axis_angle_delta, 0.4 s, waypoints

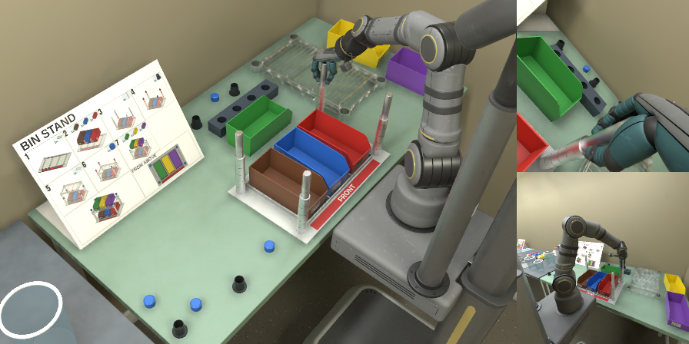R 471 -159 168, -1 0 -100, 100 7 -1, 12, tips 12 26 104, 18 51 105, 3 49 106. Base. Camera -201 884 1146, 44 -51 -74, -75 -66 1

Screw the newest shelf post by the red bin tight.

position: -0.1 0.0 0.1; rotation: -0.01 -0.01 -1.00 36.7; gripper: 0.0; thumb: 0.2 1.1 -0.3; index: -0.1 -0.9 -0.3; middle: 0.1 -0.5 -0.2
base: 0.0 0.0 0.0
